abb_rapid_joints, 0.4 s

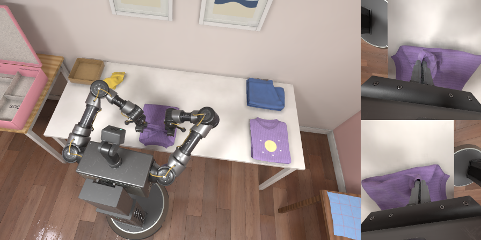R joints 118 28 -120 131 -62 3 93, 430 -204 892, 10 1 -99, -99 -9 -10, 2. L joints 114 -3 -109 116 -65 9 123, 410 6 892, 10 1 -99, 99 9 10, 4. Torso joints 643. Base. Camera -250 -362 2344, 48 7 -88, 22 -97 4
T_ROB_R: MoveAbsJ [118.4,28.4,-120.4,131.4,-62.4,2.8,93.0], vmax, fine, tool0;
T_ROB_R: g_MoveTo 2.5;
T_ROB_L: MoveAbsJ [114.3,-2.5,-108.9,116.1,-65.1,8.6,122.6], vmax, fine, tool0;
T_ROB_L: g_MoveTo 3.8;
Set_torso [643.2];
Set_base [0.0,0.0,0.0];

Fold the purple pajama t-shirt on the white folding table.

T_ROB_R: MoveAbsJ [114.5,27.5,-122.6,134.5,-61.2,-3.9,95.8], vmax, fine, tool0;
T_ROB_R: g_MoveTo 3.8;
T_ROB_L: MoveAbsJ [110.5,-4.6,-110.4,118.3,-64.7,3.4,126.2], vmax, fine, tool0;
T_ROB_L: g_MoveTo 0.4;
Set_torso [644.0];
Set_base [-0.2,0.0,0.0];
